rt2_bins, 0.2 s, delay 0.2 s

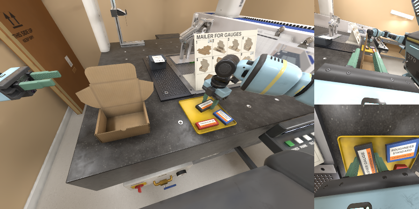R 518 -379 5, -1 0 -100, -97 -24 1, 44. L 570 228 221, 0 -100 0, -100 0 0, 40. Base. Head -14 46. Camera 208 -20 400, 68 -17 -72, -25 -97 0

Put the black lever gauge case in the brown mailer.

0 127 135 156 130 129 112 176 128 128 128 128 128 128 163 128 128 128 128 128
